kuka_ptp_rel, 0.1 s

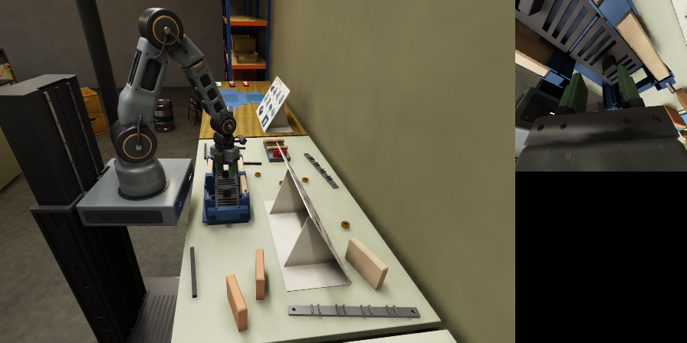R joints -31 17 140 -6 24 -25, 313 145 148, 2 -4 -100, 88 -48 3, 46. Torso joints 579. Base. Camera 407 -754 682, 2 86 -51, 100 -2 2

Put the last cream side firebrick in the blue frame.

PTP_REL {A1 0.71, A2 -0.69, A3 1.22, A4 -0.41, A5 -0.63, A6 1.50}
